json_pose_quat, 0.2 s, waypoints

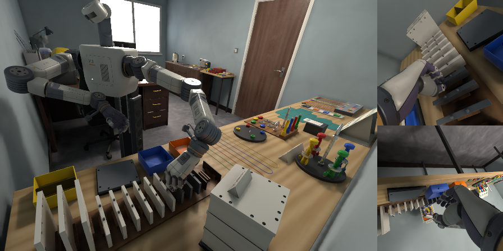R 341 239 910, 73 68 1, -48 52 -71, 27, tips 15 26 125, 21 67 125, 4 68 125, -12 69 122, -28 71 109. L 524 610 851, 1 0 -100, -78 62 0, 6, tips 15 -37 125, 21 -58 125, 4 -57 126, -10 -40 66, -21 -39 59. Base. Camera 956 738 1314, -87 -21 -44, -27 96 8
{"right": {"position": [0.341, 0.239, 0.910], "rotation": [0.710, -0.491, 0.504, -0.014], "gripper": 0.027, "thumb": [0.015, 0.026, 0.125], "index": [0.021, 0.067, 0.125], "middle": [0.004, 0.068, 0.125], "ring": [-0.012, 0.069, 0.122], "little": [-0.028, 0.071, 0.109]}, "left": {"position": [0.524, 0.610, 0.851], "rotation": [0.003, -0.436, 0.900, -0.001], "gripper": 0.006, "thumb": [0.015, -0.037, 0.125], "index": [0.021, -0.058, 0.125], "middle": [0.004, -0.057, 0.126], "ring": [-0.010, -0.040, 0.066], "little": [-0.021, -0.039, 0.059]}, "base": [0.000, 0.000, 0.000]}

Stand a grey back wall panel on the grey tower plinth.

{"right": {"rotation": [0.709, -0.489, 0.508, -0.012], "index": [0.021, 0.068, 0.126], "middle": [0.004, 0.068, 0.124], "little": [-0.027, 0.071, 0.109]}, "left": {"position": [0.524, 0.604, 0.903], "rotation": [-0.002, -0.432, 0.902, 0.001], "gripper": 0.000, "thumb": [0.016, -0.045, 0.122], "index": [0.020, -0.053, 0.124], "middle": [0.004, -0.054, 0.125]}}
